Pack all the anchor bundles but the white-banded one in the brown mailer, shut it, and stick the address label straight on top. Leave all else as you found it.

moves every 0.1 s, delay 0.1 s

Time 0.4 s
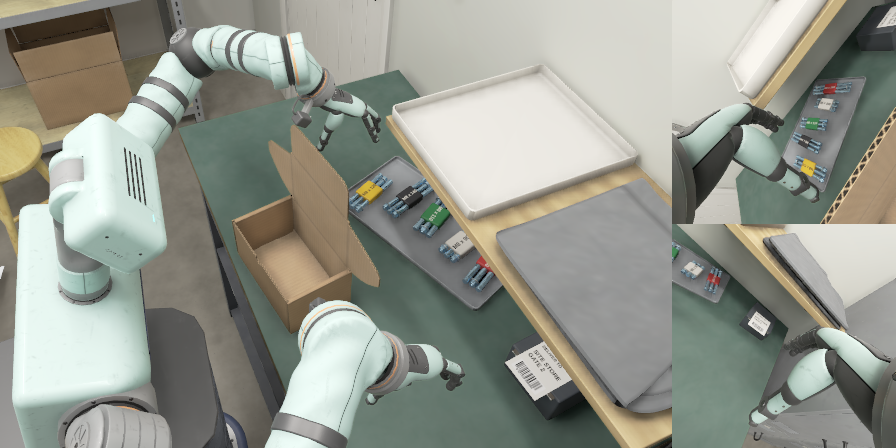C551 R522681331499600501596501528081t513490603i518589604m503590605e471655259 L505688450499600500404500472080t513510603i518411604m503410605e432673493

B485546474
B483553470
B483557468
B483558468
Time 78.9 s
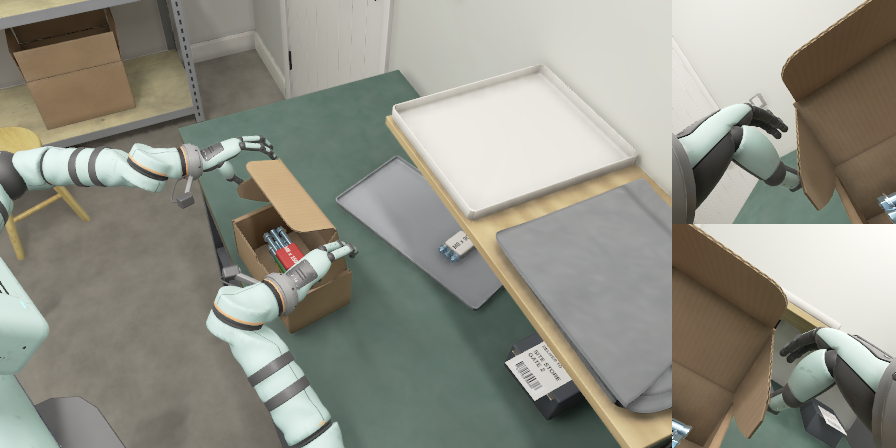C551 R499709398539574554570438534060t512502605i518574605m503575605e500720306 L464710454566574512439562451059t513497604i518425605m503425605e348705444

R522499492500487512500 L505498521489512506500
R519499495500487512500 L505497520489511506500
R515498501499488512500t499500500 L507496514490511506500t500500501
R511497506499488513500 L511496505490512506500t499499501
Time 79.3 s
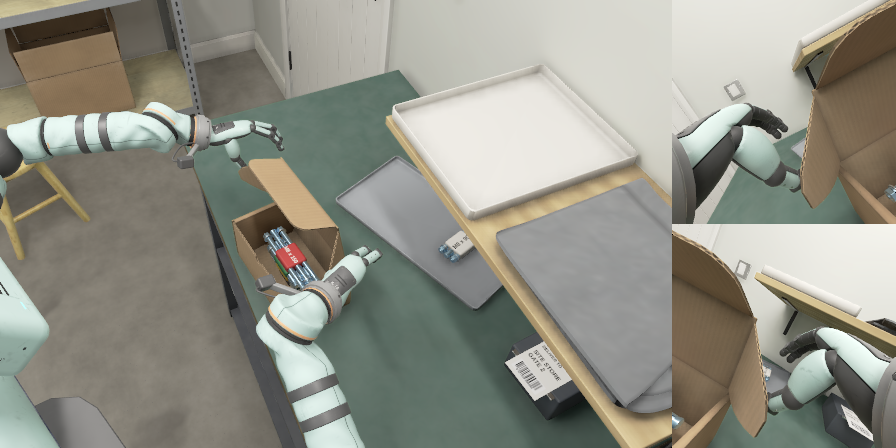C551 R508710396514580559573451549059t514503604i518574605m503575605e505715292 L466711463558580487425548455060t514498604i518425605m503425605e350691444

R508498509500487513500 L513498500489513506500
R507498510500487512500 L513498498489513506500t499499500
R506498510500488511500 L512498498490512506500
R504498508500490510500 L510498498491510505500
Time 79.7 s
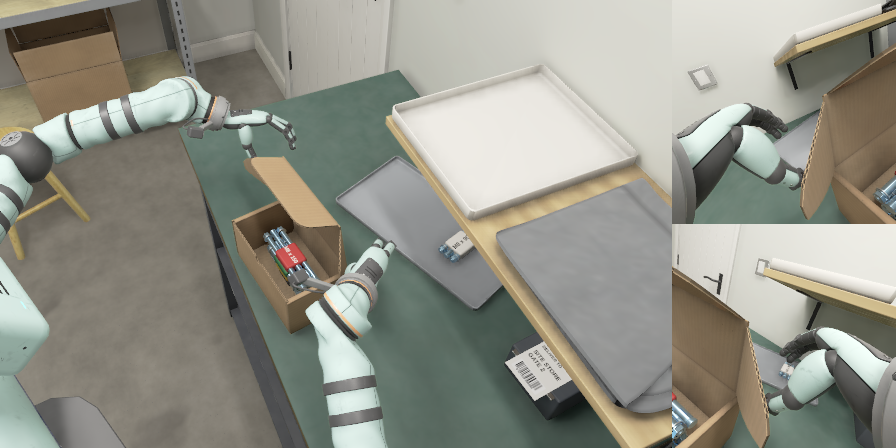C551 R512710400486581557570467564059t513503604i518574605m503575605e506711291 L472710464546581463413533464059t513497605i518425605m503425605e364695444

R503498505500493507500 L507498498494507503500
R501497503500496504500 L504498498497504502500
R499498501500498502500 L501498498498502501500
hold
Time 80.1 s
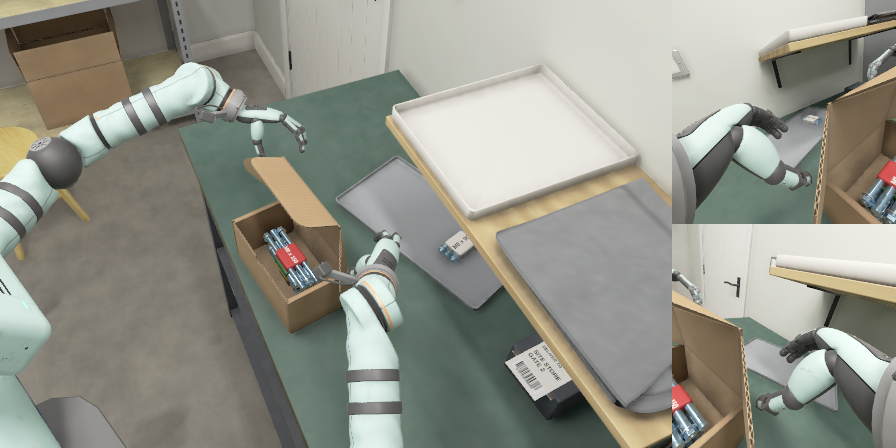C551 R513710403471579554565475572059t513503604i518574605m503575605e506709293 L475710463537578450408525472059t513497605i518425605m503425605e377695441

hold
R490499500 L495499490
R480499502 L492499480
R474499505 L493499474
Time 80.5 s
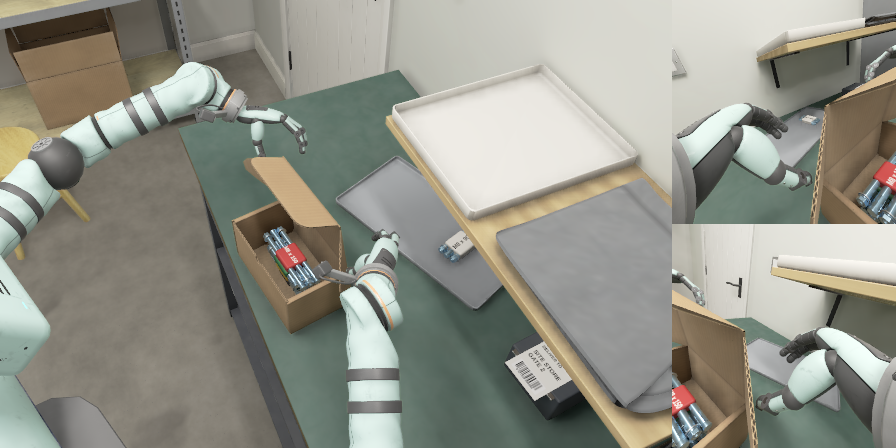C551 R511710403470578554565475572059t513503604i518574605m503575605e506710294 L475710462536578449407525472059t513497605i518425605m503425605e375695441

R473499509 L496500472t501500500
R477500511 L499500474500501499500
R481501511501500499500t503500501 L501500477501501498500
R487500505503500496500 L498500485502500497500t503501500
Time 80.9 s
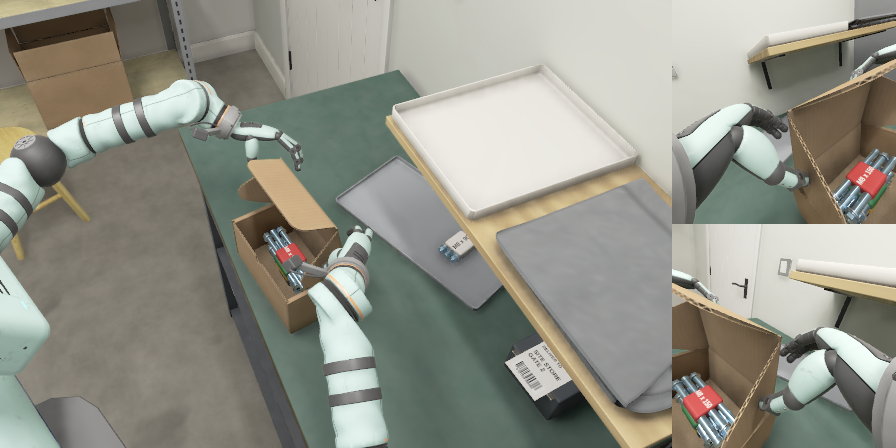C551 R502710406470579554565475572059t511504604i518574605m503575605e505710297 L474710452537578450407525472058t511496604i518425605m503425605e368696443

R490500498504500495500 L494500491503500495500t504501500
R491501495504500494500t504499500 L492501493503500494500e489504502
R490502495503501494500 L491502493503500494500
R490504494503501495500t504498500e499507495 L490504493503500494500t504502500
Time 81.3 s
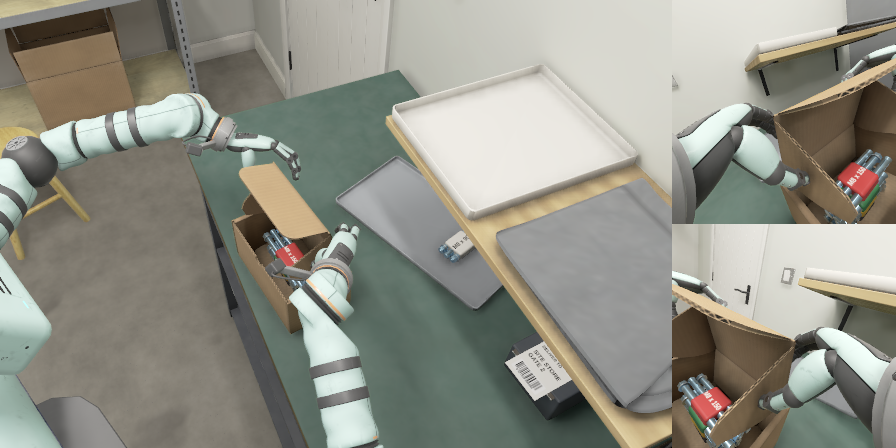C551 R497712408476578558563467571057t511505605i518574605m503575605e504714298 L473712446542578453409533474057t511495604i518425605m503425605e362697444

R489506493504500495500t504497500 L489505493503500494500t504502500
R488509492503500495500 L488508492503500495500
R488511492502500496500 L488511492503500496500t503502500
R489511493502500497500 L489511493502500497500
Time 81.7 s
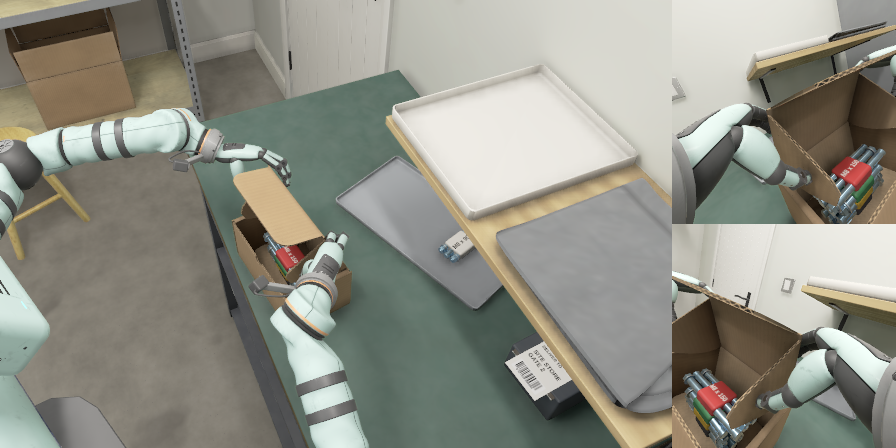C551 R493714406482576562560459568059t513504605i518576605m503575605e504718295 L469714444548576457412541475059t513496604i518424605m503425605e355700444

R492510494501500498500t501500500i499498500m500499500 L491510494t502502500
R496506496t500507500i499494500m500497500 L495506497i499503501
Rt500515500i499490501m500494500 L499503499t501500500
Rt501520499i499486500m500492499 Li499504501m500502500
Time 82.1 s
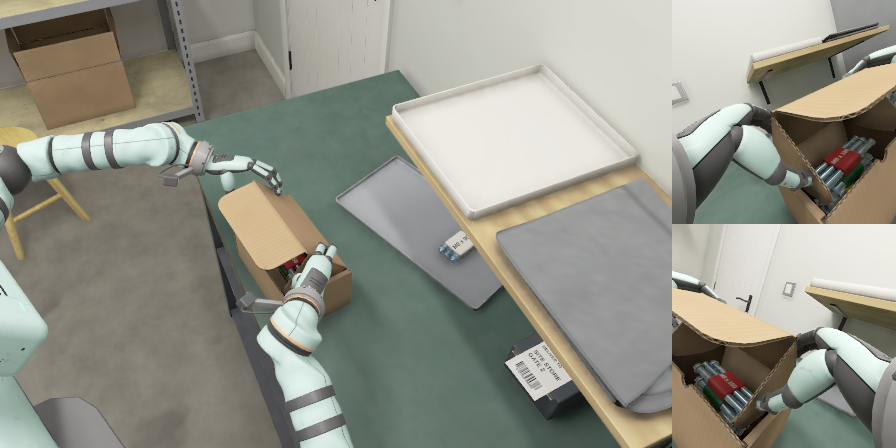C551 R489718403485575564558454567061t513503605i518577605m503576605e502722292 L465718442551575459414546476062t514498604i519423605m504424605e350703444

Rt501513499i499490500m500495499 Lt500495500i499505500
Rt501506499m500495499 Lt500488500i499508500m500503500
R500500499t501500500i499495500m500497500 L500498499500500500500t500481500i499511500m500505500
Rt500498500i499497500m500498500 Lt500487500i499507500m500503500
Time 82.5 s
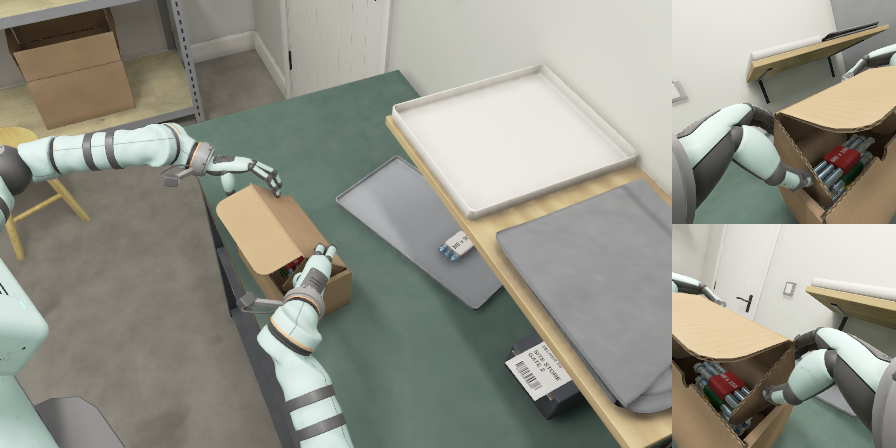C551 R489718403485575564558455567044t513515604i518572605m503572605e502722292 L465719442551575459414545476058t513496604i518426605m504425605e350703444

Rt500497500i499498500m500499500 Li500507500m500504500
Rt501496500i499499500 Lt501497500m500504500
Rt501496500i499500500m500500501 Lt501499500i500505500m500503500
Lt501500500i500504500
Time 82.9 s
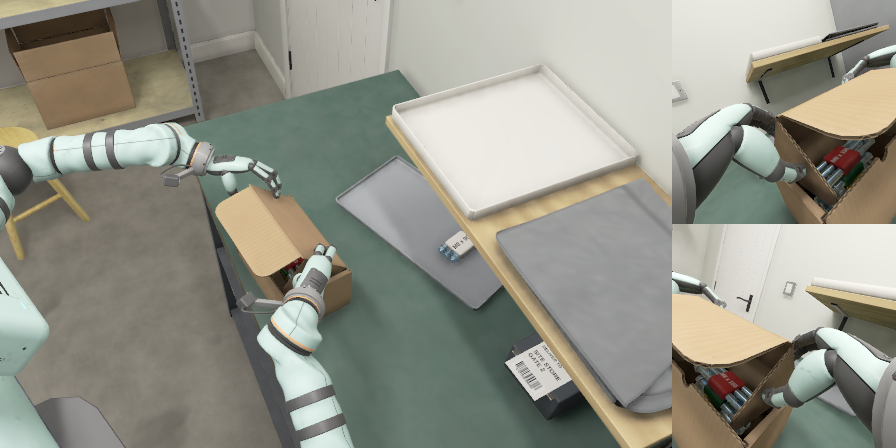C551 R489719403485575564558455567048t511511604i518571605m504571605e502722292 L465719442551575459414546477046t512488605i518429606m504428605e350703444

Rt502497500i500501500 Lt501501500i499503500m500501500
Rt502500500i500498500m500497500 Lt501501500i499502500
Lt501501500
Rt501500500 L497497502t501501500
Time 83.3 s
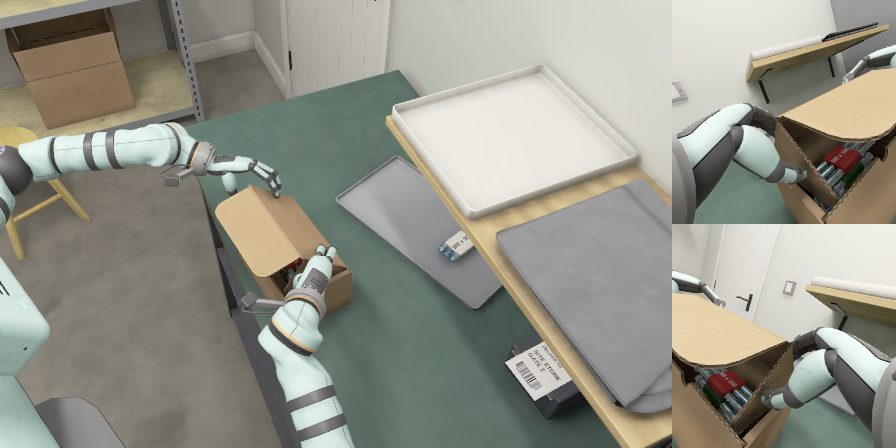C551 R489719403485576564559455567049t511510604i518572605m504571606e502722292 L465719442551575459414545477048t512490605i518429606m504429606e350703444

L493491509t501501500i500501500
Rt501499500 L489481514501499500500
L486469513504497501500t501503500i500498500m500499500
L486462506508495503500t500506500i500495500m500496500
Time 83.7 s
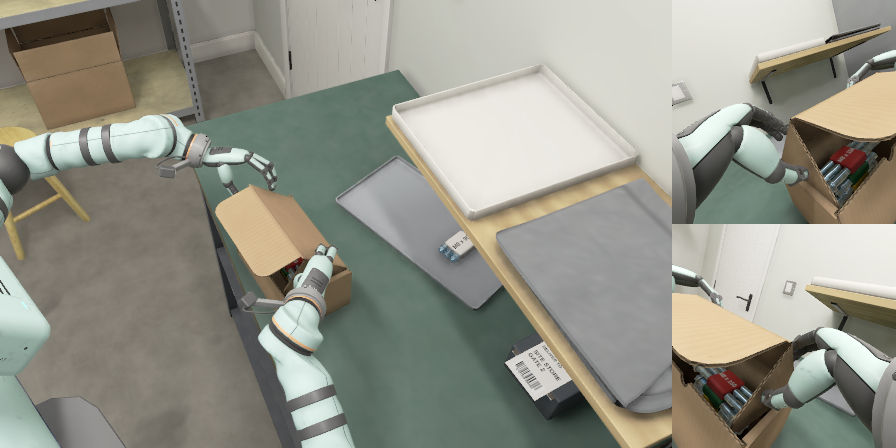C551 R489719403485576564559455567048t511510604i518571605m504571606e503722292 L462715446551576459414545476049t513491605i518430606m504429606e348702444

L489464495511493505500
L493469486513491505500
L496473480514490505500
L501479475514490506500
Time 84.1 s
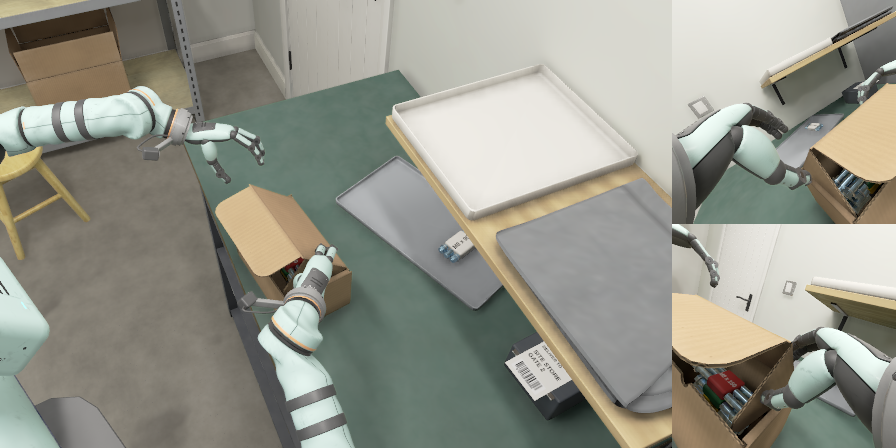C551 R489719403485576564559455567049t511510604i518571605m504571606e502722292 L458701445549584477414544474058t512496605i518425606m504426606e343686443

L509488468514490506500
L516495462515490506500
L521500457515490505500
L520505459513491504500
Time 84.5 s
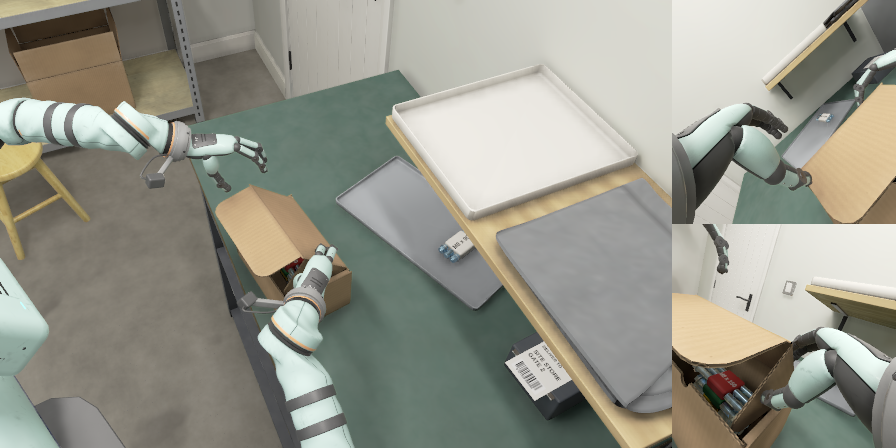C551 R489719403485576564559455567049t511510604i518571605m504571606e502722292 L461696433542591504414541471059t512497605i518425606m504425606e351677442

L514512468509493503500
L507518480506495502500
L504521493
L505521502
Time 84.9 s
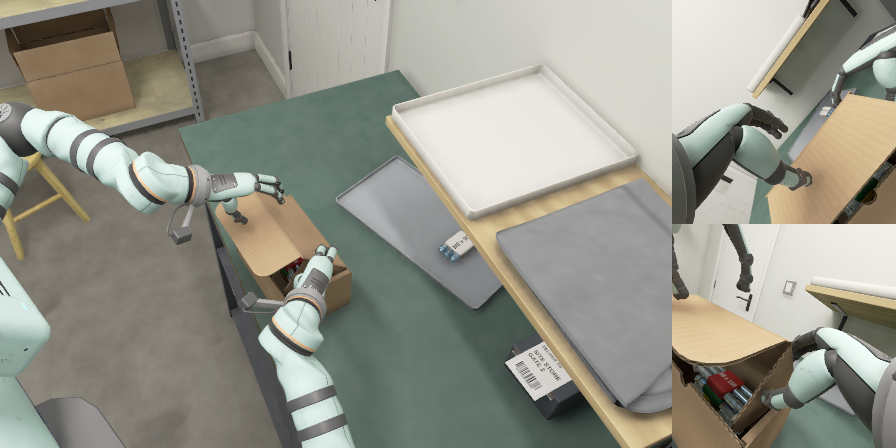C551 R489719403485576564559455567049t511510604i518571605m504571606e502722293 L469701420536591522415542467059t512497605i518425606m504425606e368676441

L507520505e506512501
L509518506
L510516506t500499500
R501496496 L508515505t500498500
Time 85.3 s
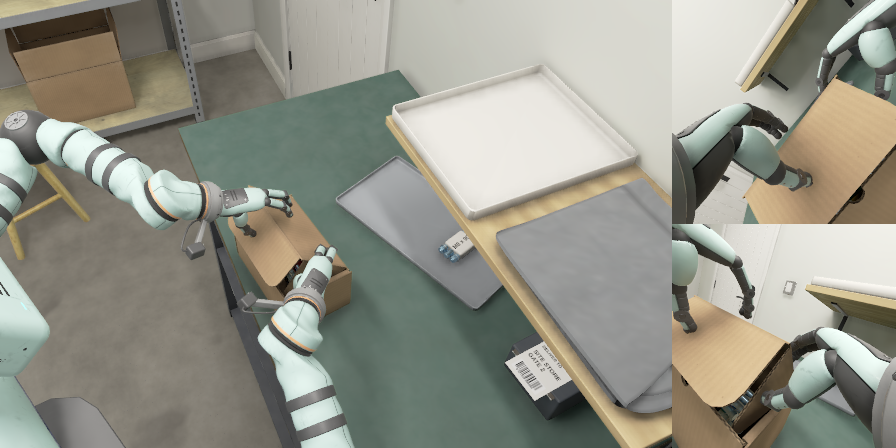C551 R489719403485576564559455567049t511509604i518570605m504570606e503722292 L472710421535591523415541467060t513498605i518425606m504425606e371681441

R505492490 L504515503
R511485483t502499500i500502500m500502500 L500515500500500500500
R518478477499502499500t502495500i500505500m500506500 L497514498499500501500
R525480474498505497500t501495500i500505500 L496511498498500503500
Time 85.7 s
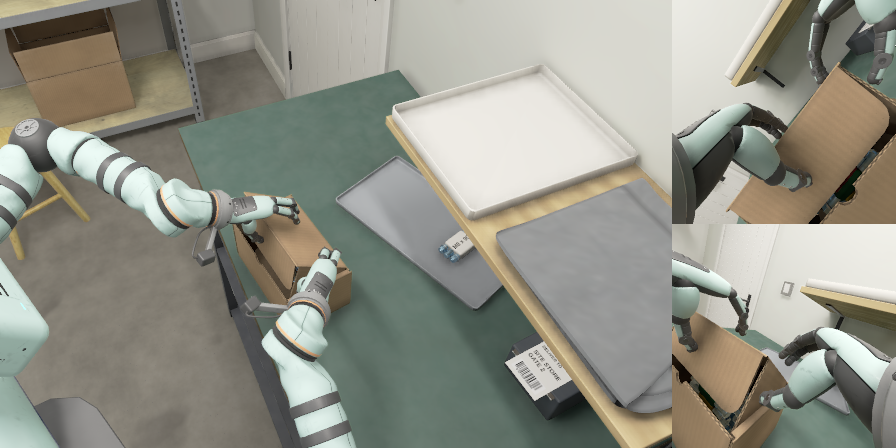C551 R491717400485576564558455568049t512508604i518570605m504569605e504720288 L474716423535591523415541467060t512498604i518425606m504425606e373685441

R534492474496508495500 L496507498497500504500t501497500
R541503475494510494500 L497503499497500504500
R543506475494511494500 L498501499497500504500
R542506475494512493500 L498500499497500504500
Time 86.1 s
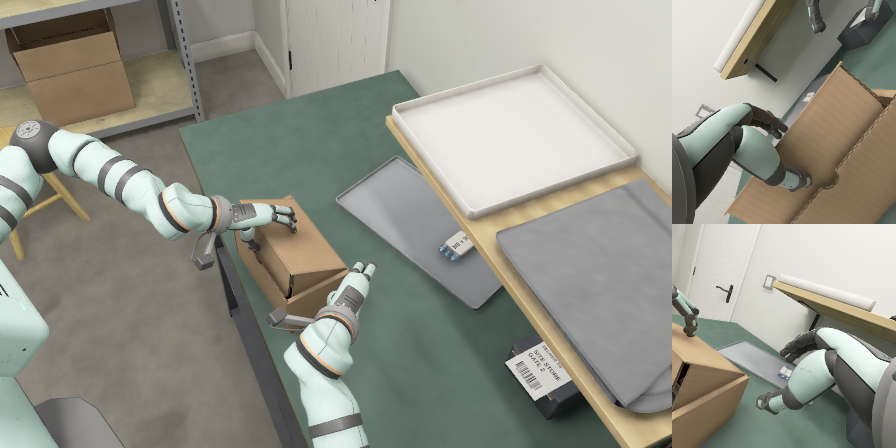C551 R507712388497580560563454563059t513504604i518575605m504575605e506713277 L472721422530594519413535466059t512497604i518425606m504425606e373685441

R542506475493512493500 L498500499497500505500
R542506475493511493500e499491486 L497500499497500505500
R542506475494511493500e499491488 L497501499498500504500
R542505476494512493500 L497503498498500504500i500502500
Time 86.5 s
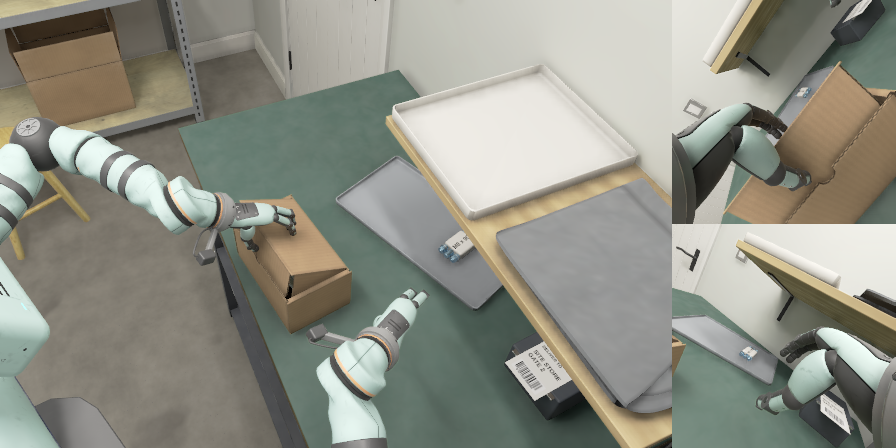C551 R528716377515584551568453556059t513504604i518575605m504575605e506709269 L472721421523596514411527464059t513496604i518423606m504425606e374684441

R542505476494512493500 L496505498497500505500t500501501
R541506476494512493500 L496507498497500505500t500501501
R542506475494512493500 L495509498498500504500t500501500i500503500
R539506477494511494500 L495510498498500503500m500502500
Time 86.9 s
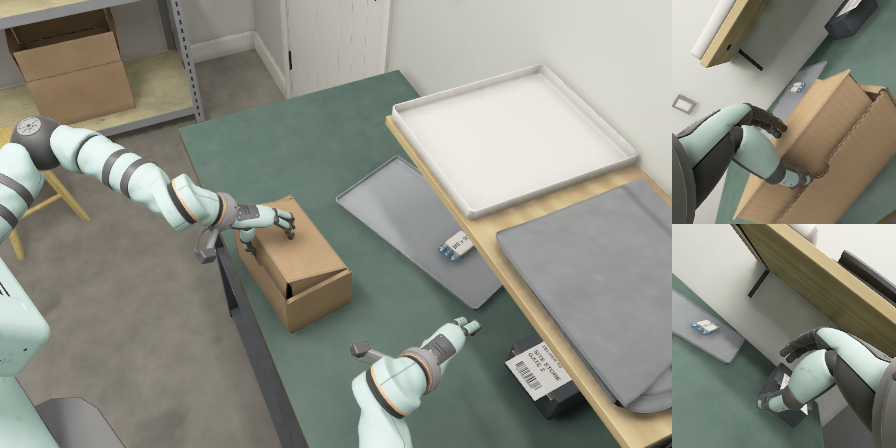C551 R548719366533586539573451548059t513504604i518575605m504575605e505707265 L471723420517598511409520463060t513496605i517424605m504424605e374683441

R534505480495509494500 L496510498
R526503485496507495500 L497509499i501502500
R516501490497505497500 L497507499
R508499495498503498500 L498505499m500504500
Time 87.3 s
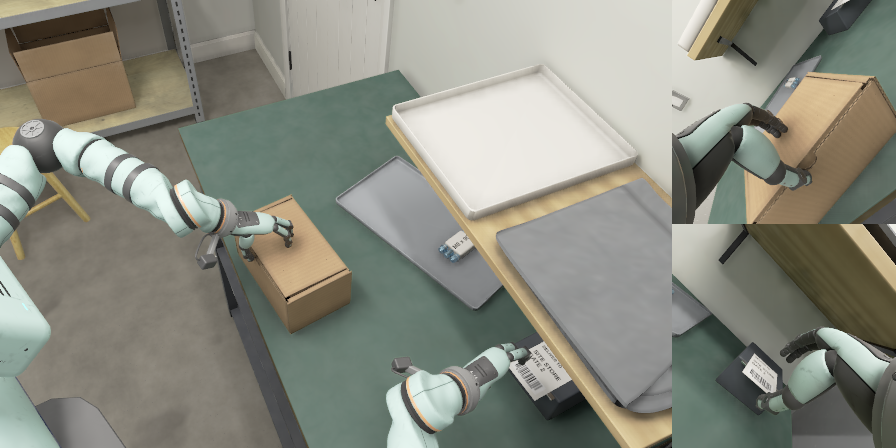C551 R563722357543585529574448542059t513504604i518575605m504575605e505708264 L470727420515598510409517463059t513496605i517425605m503423605e374685441

hold
L497497499
L495486498m500505500
L495473497i500499500m500502500e498483498
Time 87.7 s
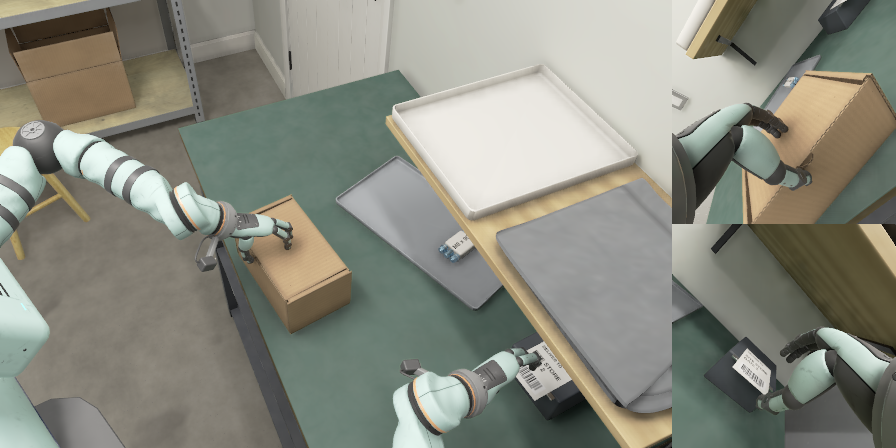C551 R567722355546585525575447540059t513504604i518575605m504575605e505708265 L469728419515598510409517463058t513496605i518426605m503425605e374685441

L495464497i499499500m500499500e497478497
L496465499m500498500e498481497
L498476499
L499487500
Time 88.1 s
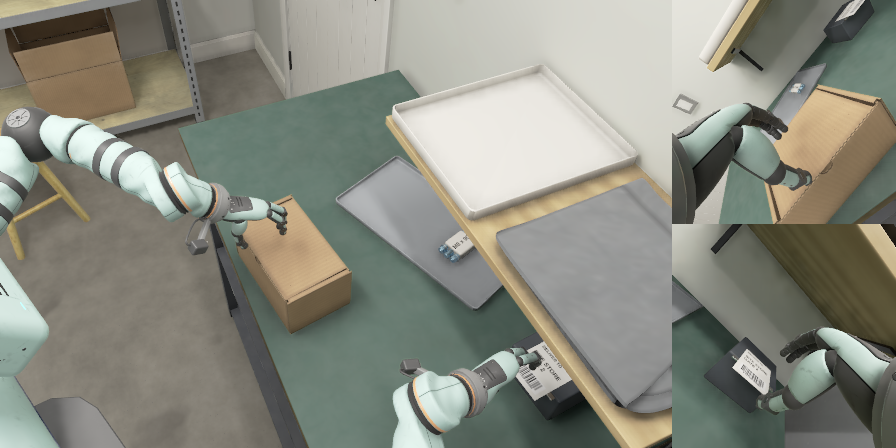C551 R567722355546585525575447540059t513504604i518575605m504575605e505708265 L468715419515598509409517463058t513496605i518425605m503426605e373677440

L499493501
hold
hold
hold
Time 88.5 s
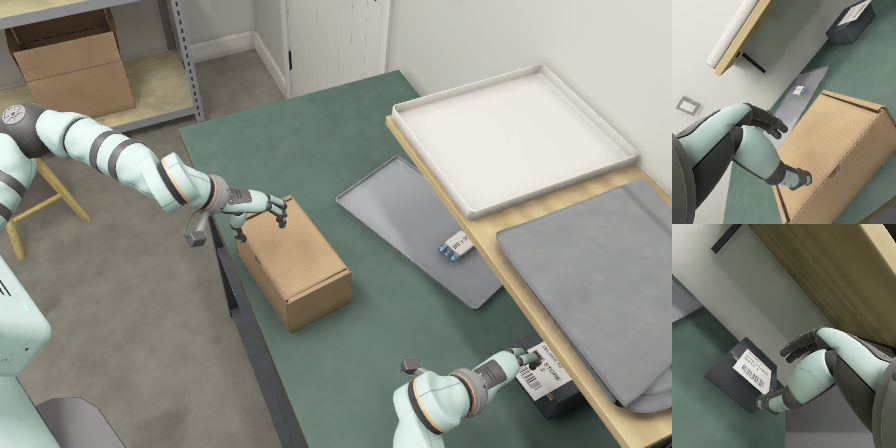C551 R567722356546585525575447540059t513504604i518575605m504575605e505708265 L468712419514599509409517463058t513496605i517425605m503425605e373675439

hold
hold
L499500501
hold
hold
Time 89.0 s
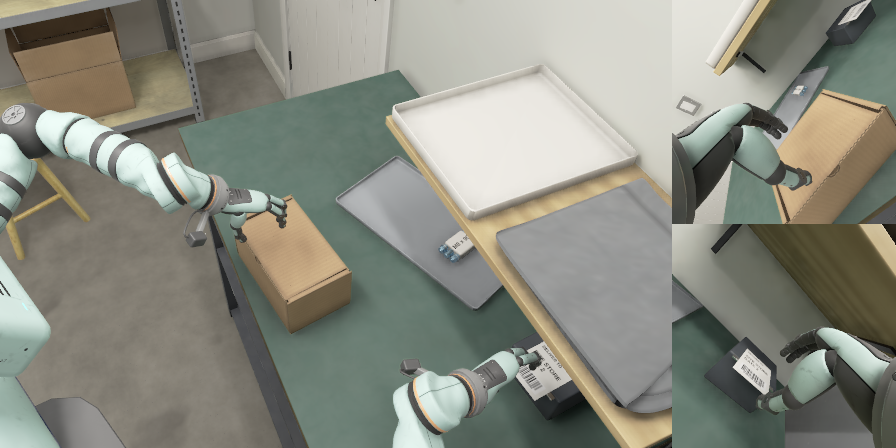C551 R567722356546585525575447540059t513504604i518575605m504575605e505708265 L468712419514599509409517463058t513496605i517425605m503425605e373675440

L498498500
hold
Rt500504500i500498500m500498500
R500501500501500497500t500509500i500493500m500492500
R500504500503500495500t500513500i500489500m500488500
R501508501505500492500t500512500i500489500m500488500
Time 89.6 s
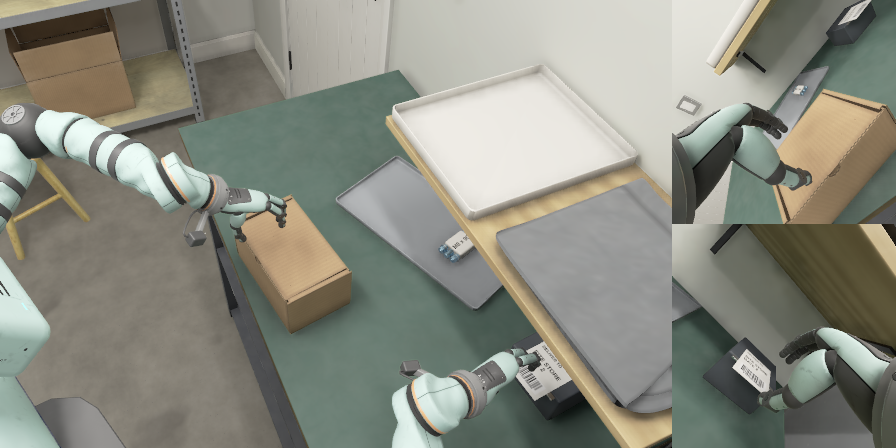C551 R567723356549583526573445540049t513509604i518571606m504570606e505709265 L468712419515599509409517463058t513496605i517425605m503425605e372675440

R502510502506500489500t500510500i500489500
R502512502506500488500t500506499i500495499m500497499e495520501
R502512501506500488500t500498500i500498500m500498500
R502512501506500488500t500501500i500498500m500497500
